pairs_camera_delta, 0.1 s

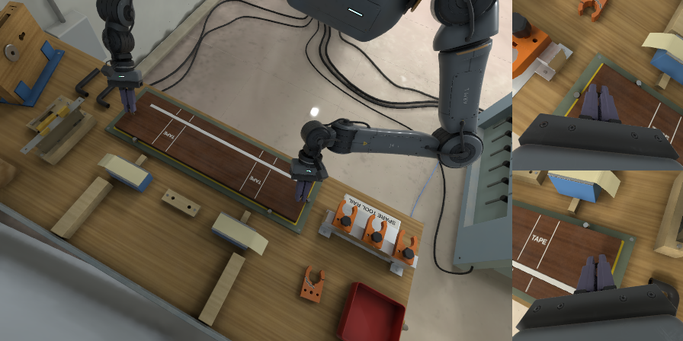R -432 -215 883, -7 87 48, -99 -1 -13, 8. L 142 82 820, -11 87 48, -99 -8 -9, 8. Base. Camera 812, 11 -41 -90

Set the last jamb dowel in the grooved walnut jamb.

R: position x=+0 y=+2 z=+7 rotation rx=+0.7 ry=+0.1 rz=+0.1 grip=-8 | L: position x=+0 y=+2 z=+5 rotation rx=+0.8 ry=+0.0 rz=+0.0 grip=-8 | base forward=+0 left=+0 turn_left=+0.0
